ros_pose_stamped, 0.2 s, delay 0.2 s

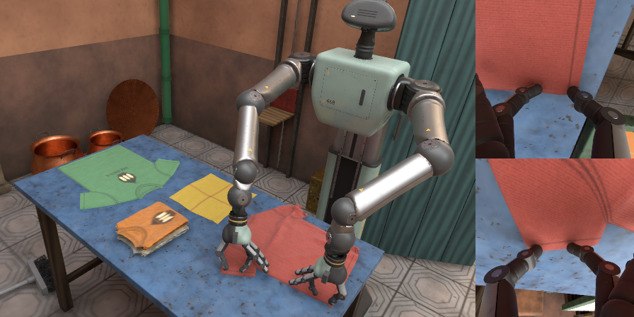R 711 -23 823, 26 19 -95, -53 85 3, 33, tips 0 -27 145, 23 102 129, 0 25 146, -23 102 129. L 617 248 820, -1 -3 -100, -8 100 -3, 34, tips 0 27 145, 23 -101 131, 0 -25 147, -23 -98 133. Base. Camera 1434 511 1716, -70 -53 -48, -63 77 6
right_pose: {position: {x: 0.7112, y: -0.0229, z: 0.8226}, orientation: {x: -0.269, y: 0.949, z: 0.057, w: 0.152}}
right_gripper: {position: 0.0335}
right_thumb: {thumb_x: 0.0000, thumb_y: -0.0266, thumb_z: 0.1449}
right_index: {index_x: 0.0230, index_y: 0.1023, index_z: 0.1289}
right_middle: {middle_x: 0.0000, middle_y: 0.0245, middle_z: 0.1464}
right_ring: {ring_x: -0.0230, ring_y: 0.1024, ring_z: 0.1291}
left_pose: {position: {x: 0.6171, y: 0.2480, z: 0.8196}, orientation: {x: 0.040, y: -0.999, z: 0.017, w: 0.004}}
left_gripper: {position: 0.0338}
left_thumb: {thumb_x: 0.0000, thumb_y: 0.0266, thumb_z: 0.1447}
left_index: {index_x: 0.0230, index_y: -0.1008, index_z: 0.1308}
left_middle: {middle_x: 0.0000, middle_y: -0.0250, middle_z: 0.1467}
left_ring: {ring_x: -0.0230, ring_y: -0.0982, ring_z: 0.1330}
base: {forward: 0.0000, left: 0.0000, turn_left: 0.000}

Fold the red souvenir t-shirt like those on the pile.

right_pose: {position: {x: 0.7114, y: -0.0227, z: 0.8194}, orientation: {x: -0.269, y: 0.949, z: 0.058, w: 0.153}}
right_gripper: {position: 0.0339}
right_thumb: {thumb_x: 0.0000, thumb_y: -0.0272, thumb_z: 0.1448}
right_index: {index_x: 0.0230, index_y: 0.1023, index_z: 0.1288}
right_middle: {middle_x: 0.0000, middle_y: 0.0247, middle_z: 0.1462}
right_ring: {ring_x: -0.0230, ring_y: 0.1023, ring_z: 0.1291}
left_pose: {position: {x: 0.6164, y: 0.2481, z: 0.8162}, orientation: {x: 0.040, y: -0.999, z: 0.019, w: 0.005}}
left_gripper: {position: 0.0342}
left_thumb: {thumb_x: 0.0000, thumb_y: 0.0264, thumb_z: 0.1448}
left_index: {index_x: 0.0230, index_y: -0.1028, index_z: 0.1289}
left_middle: {middle_x: 0.0000, middle_y: -0.0253, middle_z: 0.1468}
left_ring: {ring_x: -0.0230, ring_y: -0.1031, ring_z: 0.1281}
